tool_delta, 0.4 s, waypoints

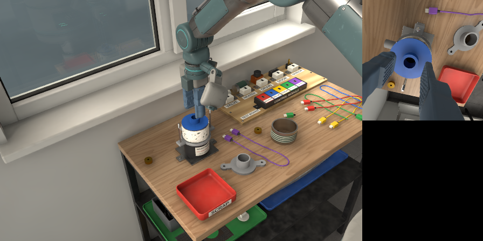R 8 610 822, 0 100 -1, 54 -1 -84, 43. Camera 783, -5 61 79, 100 8 0

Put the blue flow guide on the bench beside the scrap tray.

R498492534501500498500
